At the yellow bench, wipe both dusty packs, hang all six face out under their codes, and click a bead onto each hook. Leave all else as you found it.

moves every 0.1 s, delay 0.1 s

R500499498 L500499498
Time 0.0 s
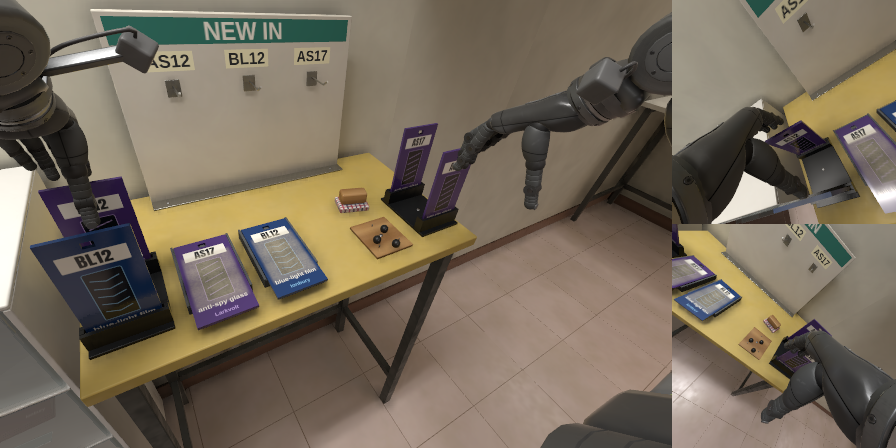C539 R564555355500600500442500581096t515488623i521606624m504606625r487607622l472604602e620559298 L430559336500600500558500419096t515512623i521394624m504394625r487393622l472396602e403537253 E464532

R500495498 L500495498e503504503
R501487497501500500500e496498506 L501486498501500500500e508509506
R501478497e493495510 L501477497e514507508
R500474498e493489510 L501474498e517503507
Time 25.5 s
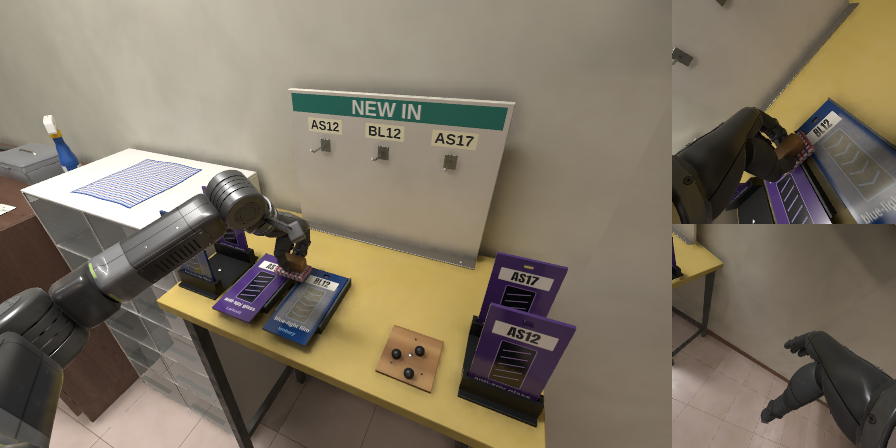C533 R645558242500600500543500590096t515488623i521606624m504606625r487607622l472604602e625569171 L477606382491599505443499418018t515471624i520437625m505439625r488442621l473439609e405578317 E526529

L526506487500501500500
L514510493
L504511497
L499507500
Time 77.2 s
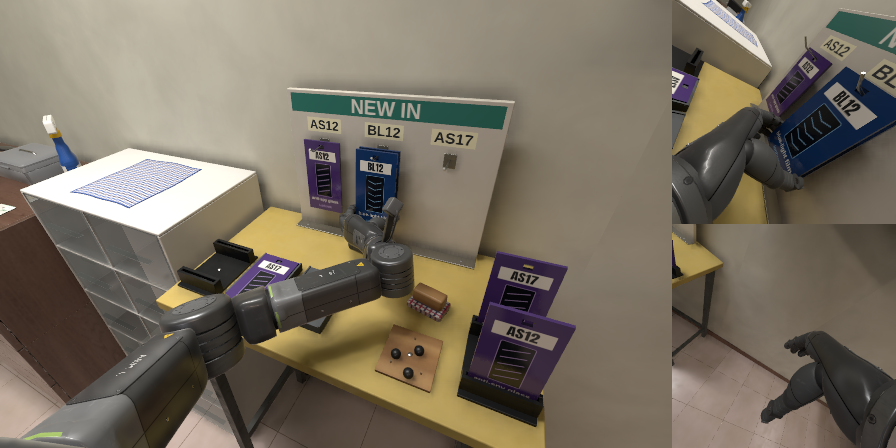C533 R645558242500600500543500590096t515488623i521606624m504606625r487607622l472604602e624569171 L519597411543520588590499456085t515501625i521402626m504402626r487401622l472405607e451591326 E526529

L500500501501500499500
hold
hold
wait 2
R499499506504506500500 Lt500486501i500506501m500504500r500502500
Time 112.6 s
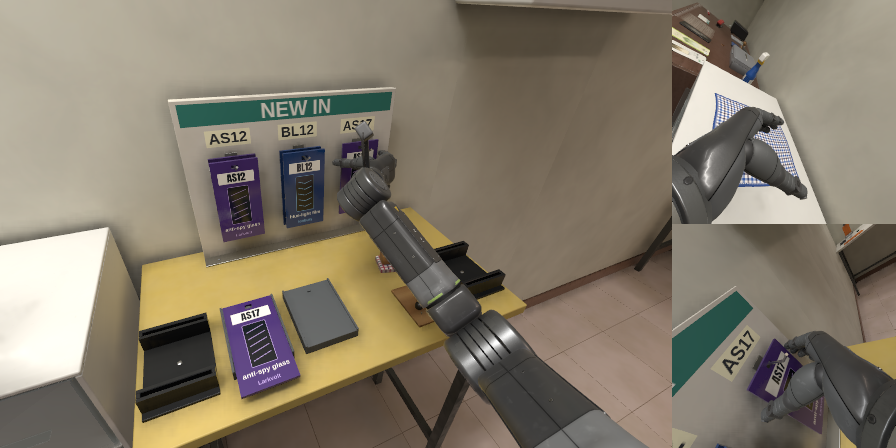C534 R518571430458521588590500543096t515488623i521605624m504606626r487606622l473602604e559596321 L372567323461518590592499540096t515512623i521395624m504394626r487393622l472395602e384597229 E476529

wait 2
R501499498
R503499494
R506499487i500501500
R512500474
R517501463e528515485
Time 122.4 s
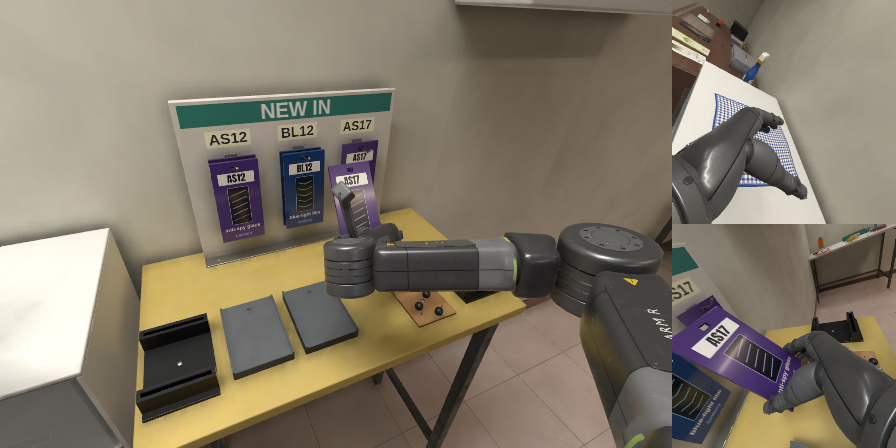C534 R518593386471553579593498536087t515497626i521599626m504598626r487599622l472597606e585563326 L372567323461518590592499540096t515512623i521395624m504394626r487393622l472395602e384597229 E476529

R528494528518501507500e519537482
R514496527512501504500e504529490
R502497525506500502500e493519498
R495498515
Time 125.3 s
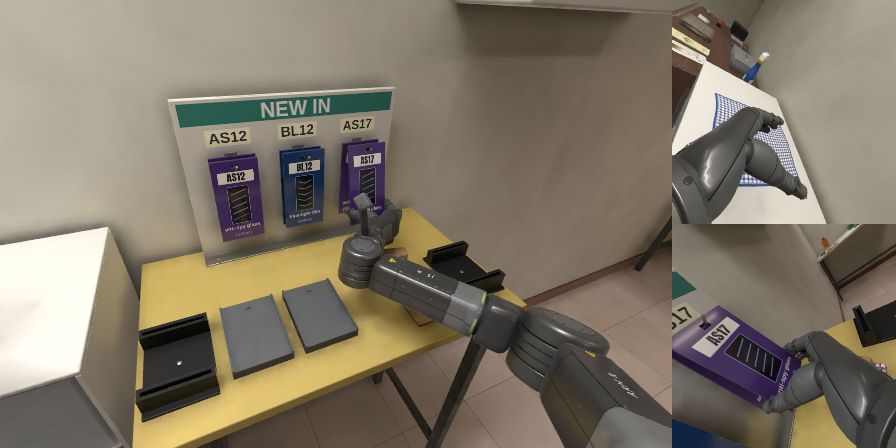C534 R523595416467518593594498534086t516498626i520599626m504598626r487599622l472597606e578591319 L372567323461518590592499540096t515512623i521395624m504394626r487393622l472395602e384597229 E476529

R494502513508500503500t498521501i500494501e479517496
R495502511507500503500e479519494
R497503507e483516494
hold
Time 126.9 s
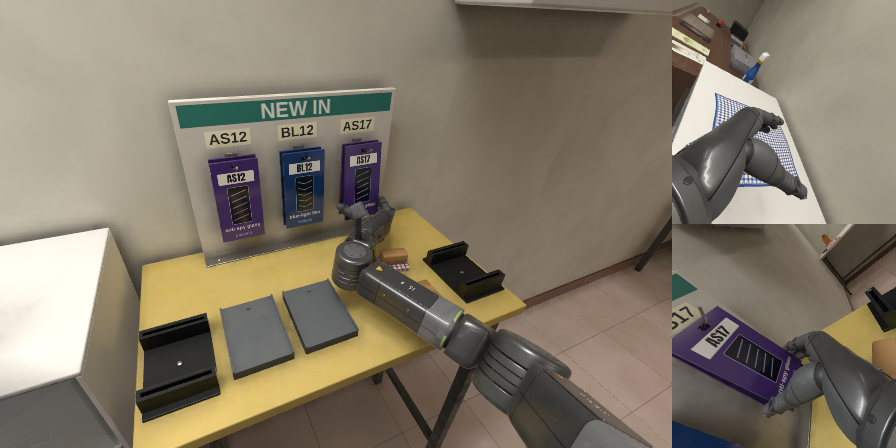C534 R521597423467506594594500534092t514494625i520601626m504601626r487602622l472599605e568601317 L372567323461518590592499540096t515512623i521395624m504394626r487393622l472395602e384597229 E476529

Rt500497499i500501500m500503500r500503500l500503498
Rt500496499i501503499l500503498
Rt501496499i501503499m500502499r500502499l500503498
Ri500503499m500502499
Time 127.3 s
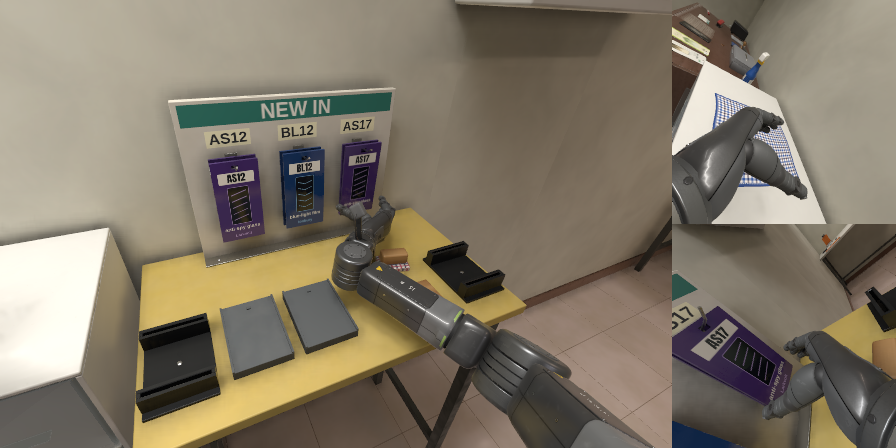C534 R521597423467506594594500534096t514491624i521602625m504605626r487605622l472600604e568601317 L372567323461518590592499540096t515512623i521395624m504394626r487393622l472395602e384597229 E476529

Rl499504498
Rt500499500i500504499
Rr500501500
hold
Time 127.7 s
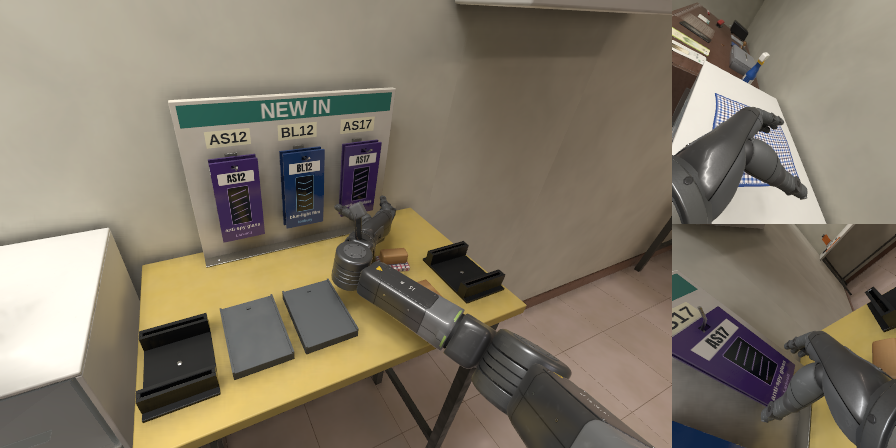C534 R521597423467506594594500534096t515488623i521605624m503606625r487606622l472603603e568601317 L372567323461518590592499540096t515512623i521395624m504394626r487393622l472395602e384597229 E476529

hold
hold
hold
hold
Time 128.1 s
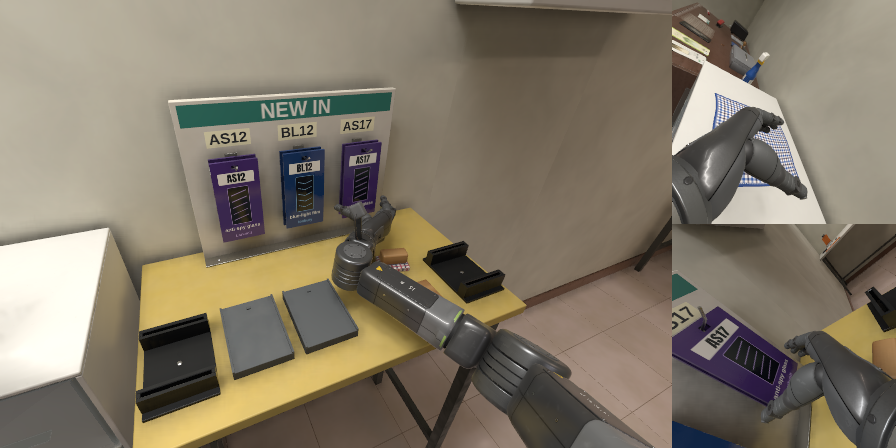C534 R521597423467506594594500534096t515488623i521606624m503606625r487607622l472604602e568601317 L372567323461518590592499540096t515512623i521395624m504394626r487393622l472395602e384597229 E476529

R500499498
R502499494
R506497487e507509492
R511493477e513516485
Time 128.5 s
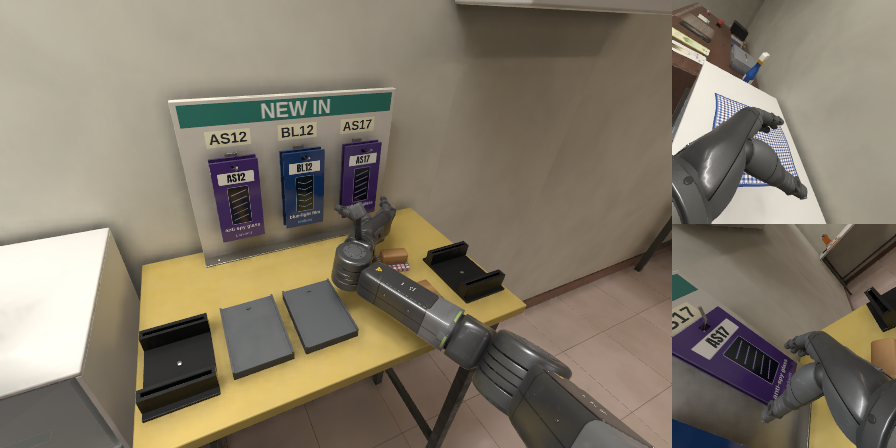C534 R521597422467506594594500534096t515488623i521606624m503606625r487607622l472604602e569601317 L372567323461518590592499540096t515512623i521395624m504394626r487393622l472395602e384597229 E476529

R514489468e517520479
R517486463e518521476
R516486465e514519476
R510490478e508512485
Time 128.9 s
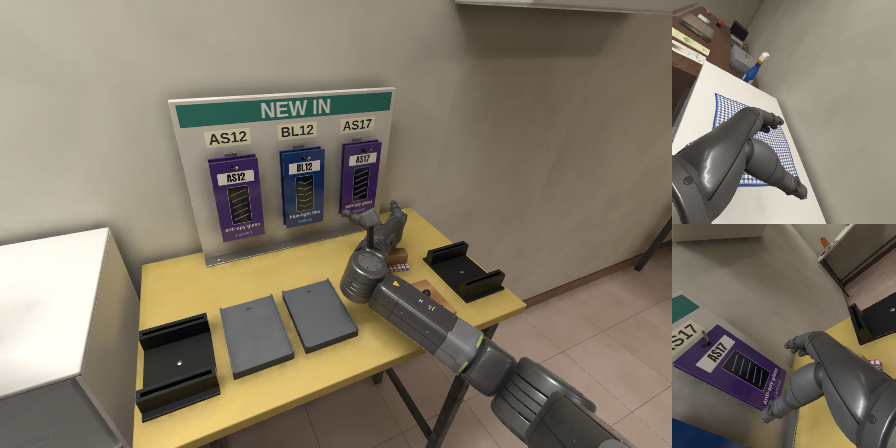C534 R526593411466506594594500534096t515488623i521606624m503606625r487607622l472604602e575608309 L372567323461518590592499540096t515512623i521395624m504394626r487393622l472395602e384597229 E476529

hold
hold
R500499500
hold
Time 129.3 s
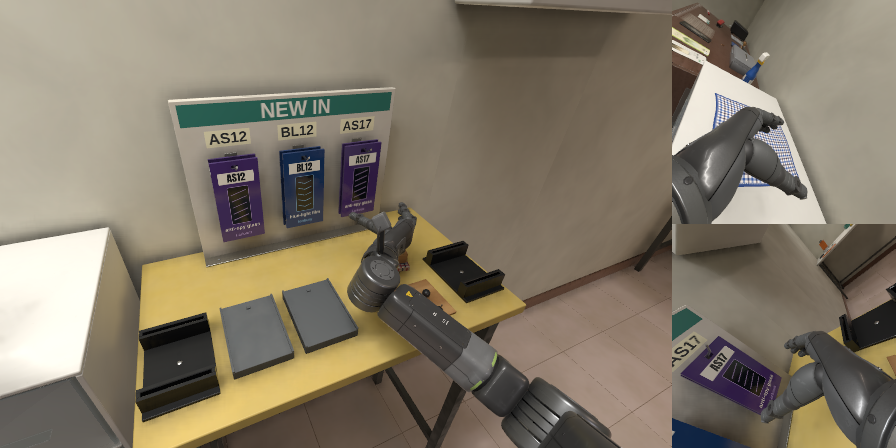C534 R528591406467506594594500534096t515488623i521606624m503606625r487607622l472604602e578611305 L372567323461518590592499540096t515512623i521395624m504394626r487393622l472395602e384597229 E476529

Rm501500500r501499500
Ri501500500r500482501l501495503
Ri502500500m502500500r501452490l503469506
Ri502500500m502500500r502438461l507440489
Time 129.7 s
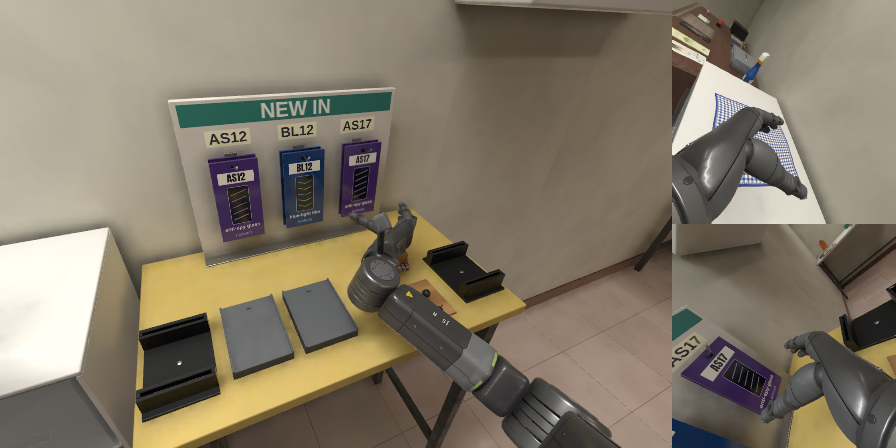C534 R528591406467506594594500534096t515488623i521606624m504606625r487602622l472603603e578611305 L372567323461518590592499540096t515512623i521395624m504394626r487393622l472395602e384597229 E476529

Ri502500500r503454449l506443460
Rr502482461l503470453
Rl501495470
Rl500501492
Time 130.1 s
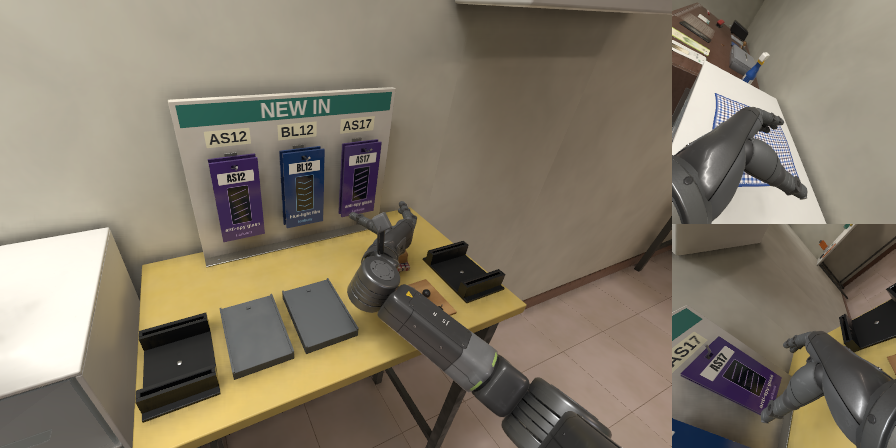C534 R528591406467506594594500534096t515488623i524605624m506606625r490539574l478537571e578611305 L372567323461518590592499540096t515512623i521395624m504394626r487393622l472395602e384597229 E476529

R501499499500501500500t500502500i500494501m500497500r500501495l501501497
R504496498495504498500t500507501i500489501m500492500
R509493496489508497500t500512501i500486501m500488500l500500498
R511489495485510496500t500515501i500488500m500488500
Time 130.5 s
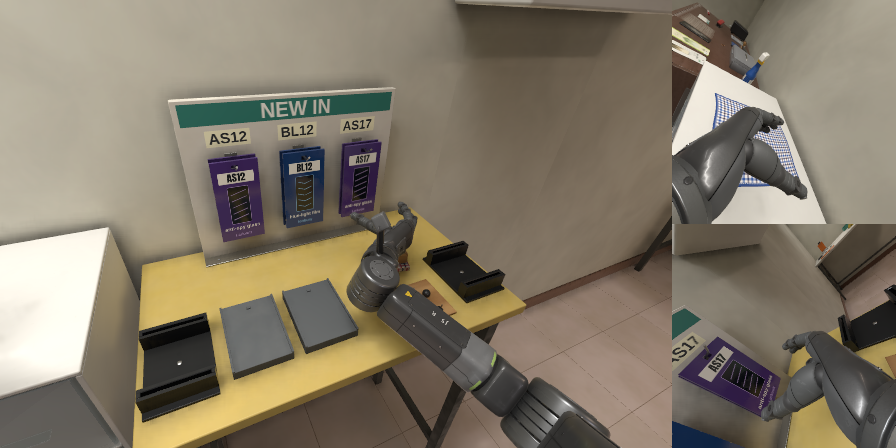C534 R529591405468506594595500532096t515490623i524601625m506605625r490540568l479539561e577611305 L372567323461518590592499540096t515512623i521395624m504394626r487393622l472395602e384597229 E476529

R512489495484509496500t500513500i500488500m500488500
R512486495483507496500t500512500i500489500m500488500
R513485494482505496500t500513500i500488500m500488500e496484515
R513485492481501497500t500513500i500488500m500488500
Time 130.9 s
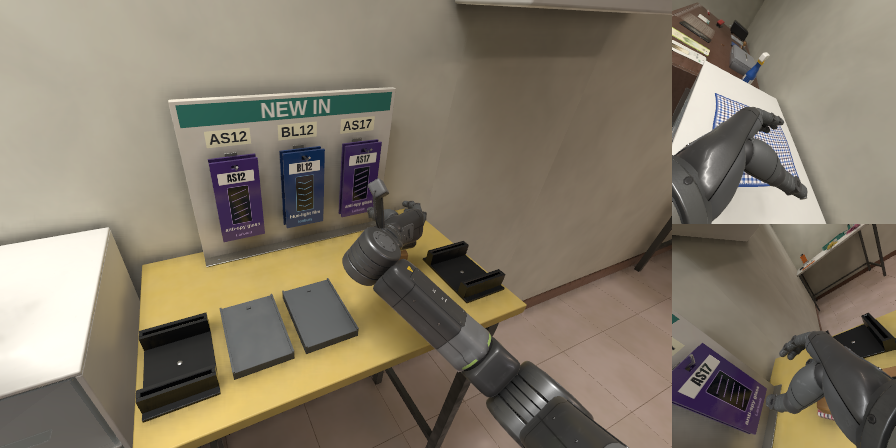C534 R535588404482531593598500519062t515508624i524583626m506587625r490540566l478539560e573608310 L372567323461518590592499540096t515512623i521395624m504394626r487393622l472395602e384597229 E476529

R513485491481498498500t500510500i500495500m500488500
R512488489482494499500t500507500i500495500m500495500
R511490489484492499500t500502500m500495500
R510492488485489499500t500499500i500499500m500499500
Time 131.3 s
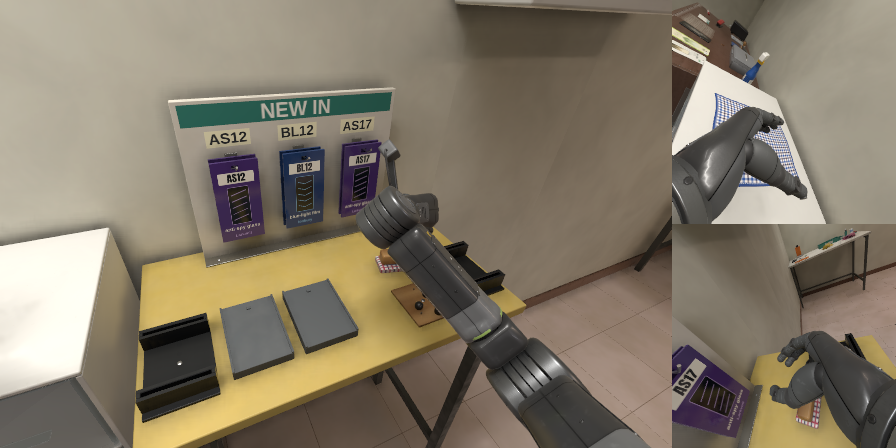C534 R539584400481555581598502522037t515521624i524573626m506573625r490540566l478539560e574602315 L372567323461518590592499540096t515512623i521395624m504394626r487393622l472395602e384597229 E476529

R509494488486487498500t500505499i500496499m500495499r500500499l501500499
R509497488488485497500t500501500i500499500m500499500r500501500l501500500
R508498488490484497500t500506499i500497499m500497499
R507500487491484496500t500499500i500501500m500501500r500500501e522493495
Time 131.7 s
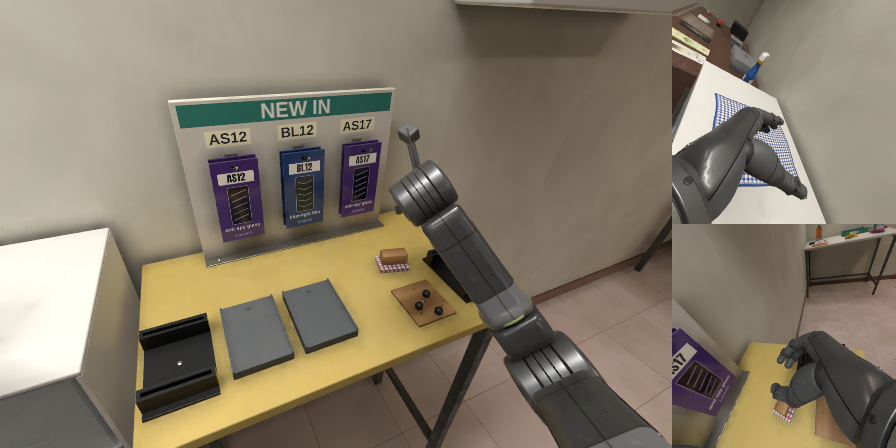C534 R543582394470571564592505538031t515524624i524569625m506570625r490540565l479539559e580598315 L372567323461518590592499540096t515512623i521395624m504394626r487393622l472395602e384597229 E476529

R507501487492483495500
R507502488493483495500m500501501
R507504488495483494500
R507505488496483493500
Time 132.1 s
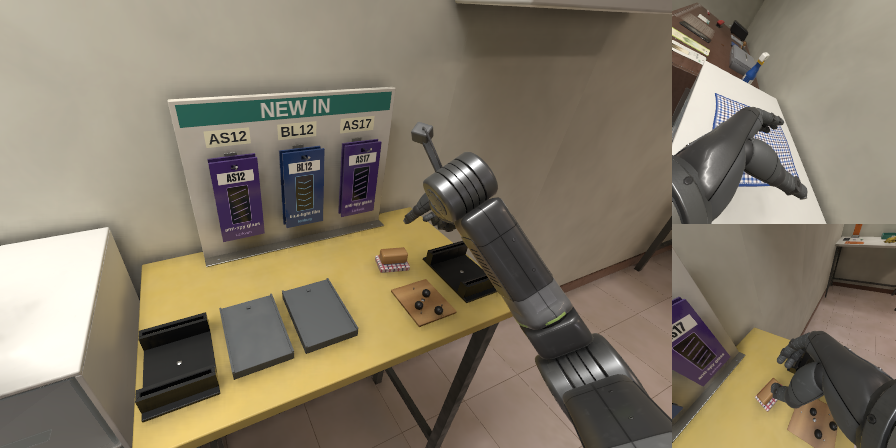C534 R545583389461580547581505559032t515523624i524570625m506571625r490540566l479539560e588596312 L372567323461518590592499540096t515512623i521395624m504394626r487393622l472395602e384597229 E476529

R507507489496483492500
R506507489497483491500
R506508489498484491500
R505510488498484490500
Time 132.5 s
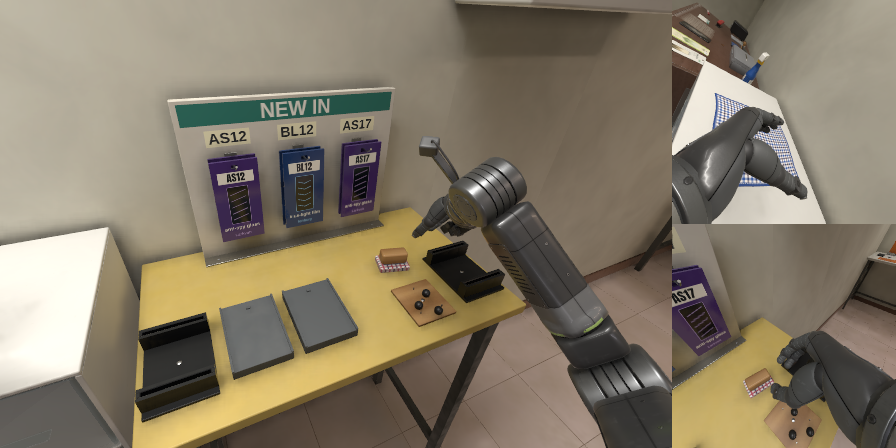C534 R548587384461586533565500576032t515523624i524570625m506570625r490540566l479539560e597594307 L372567323461518590592499540096t515512623i521395624m504394626r487393622l472395602e384597229 E476529

R505511488498484490500
R505511488498484490500
R505511488498484489500
R504512487499484489500
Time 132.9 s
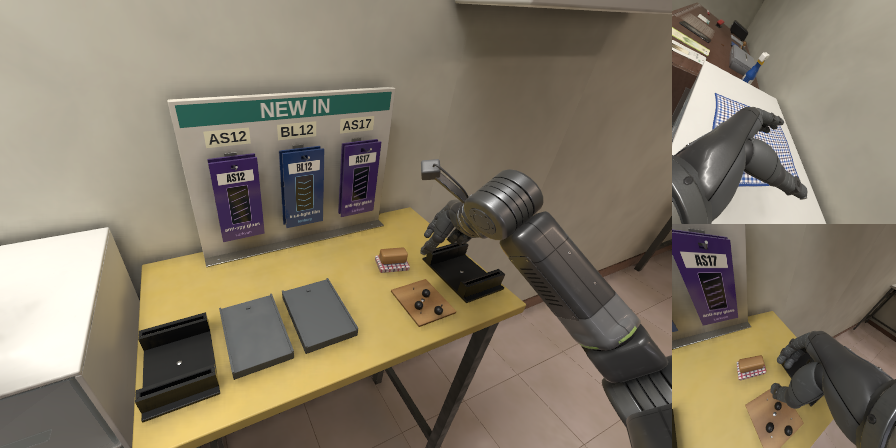C534 R550592379468592522545495589032t515523624i524570625m506570625r490540566l479539560e604592302 L372567323461518590592499540096t515512623i521395624m504394626r487393622l472395602e384597229 E476529

R504512487499485489500
R504513487498485490500
R504513486498484490500e516488488
R503513485498484490500
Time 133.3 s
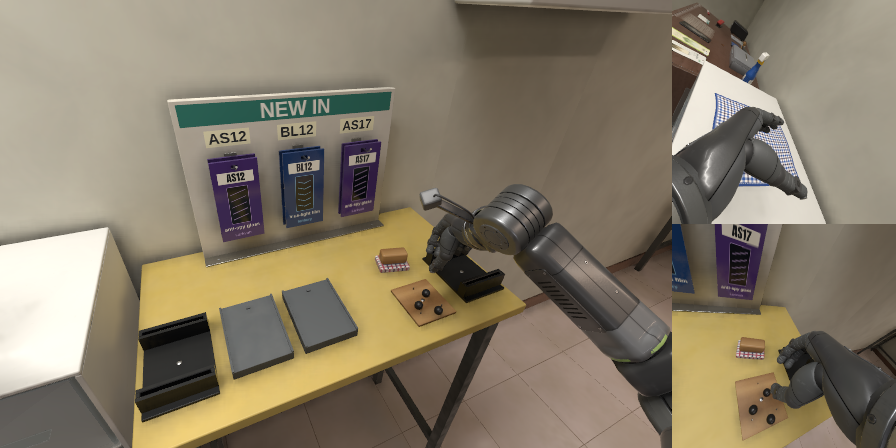C534 R553598374479597513522491597032t515523624i524570625m506570625r490540566l479539560e611589297 L372567323461518590592499540096t515512623i521395624m504394626r487393622l472395602e384597229 E476529

R502513485498484490500
R502514485497483491500
R502514484496483492500
R502514483496483492500
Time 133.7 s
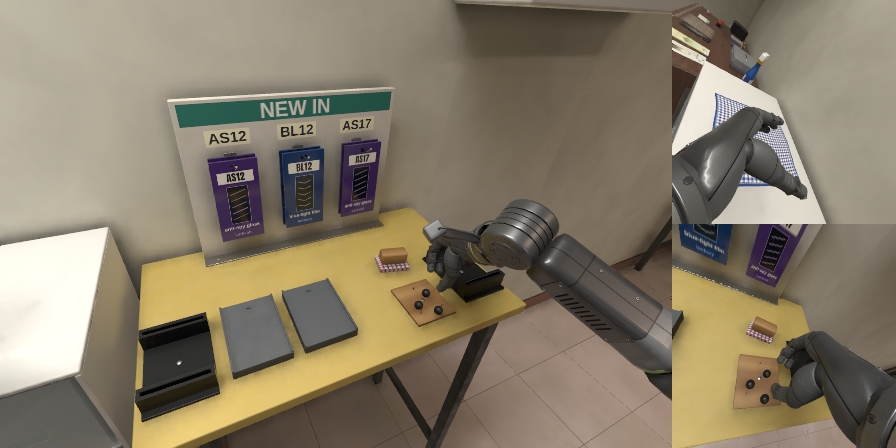C534 R554604368491599507498493600032t515523624i524570625m506570625r490540566l479539560e616585292 L372567323461518590592499540096t515512623i521395624m504394626r487393622l472395602e384597229 E476529

R502513483496484493500
R501508489498489495500
R500502495
hold
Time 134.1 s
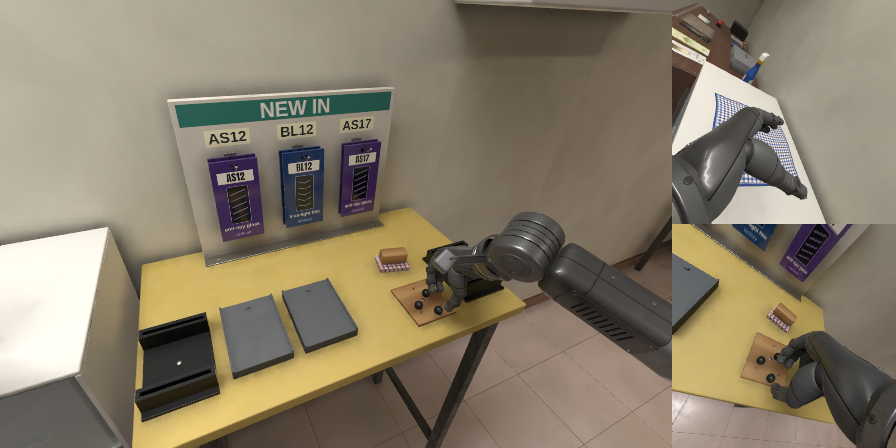C534 R555609362500600501476499597032t515523624i524570625m506570625r490540566l479539560e620581289 L372567323461518590592499540096t515512623i521395624m504394626r487393622l472395602e384597230 E476529

hold
R499506499
R499512499
R499514499
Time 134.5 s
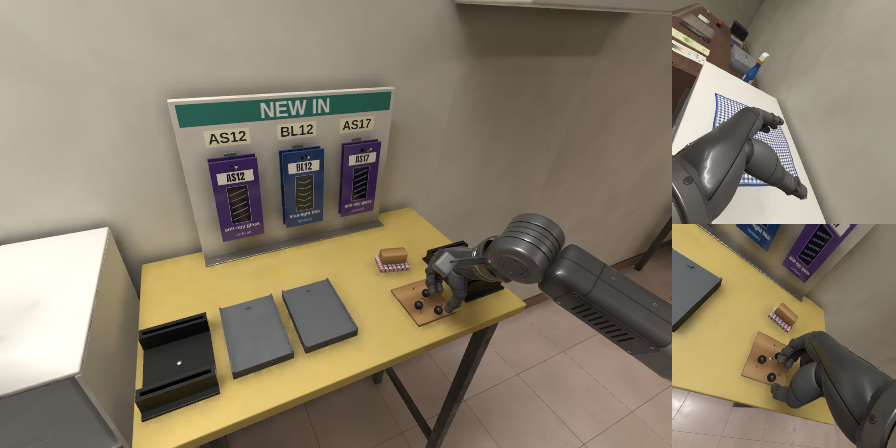C534 R555610361500600501475499597032t515523624i524570625m506570625r490540566l479539560e620582288 L372567323461518590592499540096t515512623i521395624m504394626r487393622l472395602e384597229 E476529

R499512500
R500510500
R500507499
R500503499
